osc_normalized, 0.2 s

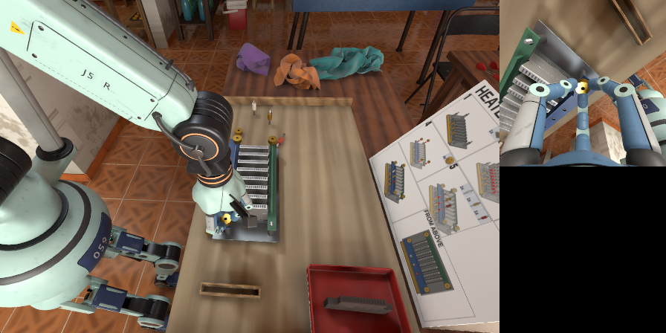R 407 -3 93, 0 0 -100, -98 -21 0, 19, tips 0 -18 146, 15 9 146, -15 8 146. Base. Camera 488 -250 566, -6 63 -77, 100 5 -3

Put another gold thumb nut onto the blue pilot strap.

[0.001, -0.001, 0.005, 0.000, 0.001, -0.016, 0.94, 0.000, 0.000, 0.000, 0.000, 0.000, 0.000, 0.000, 0.000, 0.000, 0.000, 0.000, 0.000]
